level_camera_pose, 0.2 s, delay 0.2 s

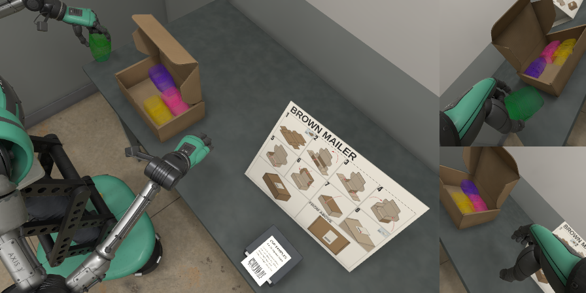R -64 808 415, 7 98 16, 43 -17 88, 74, tips 15 3 125, 21 91 125, 4 91 125, -13 92 121, -28 93 108. L -412 814 872, 17 99 4, -97 17 -18, 41, tips 15 -9 125, 15 -86 126, 6 -44 63, -10 -43 56, -22 -42 51. Base. Camera 1794, 2 87 49, 100 -2 0
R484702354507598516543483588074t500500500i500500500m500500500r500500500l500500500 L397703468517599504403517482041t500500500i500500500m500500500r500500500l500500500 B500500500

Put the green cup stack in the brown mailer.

R484702353507598516543483588074t500499499i500499500l500499500 L402703461510599503406511466026t500488499i501512500l501500500
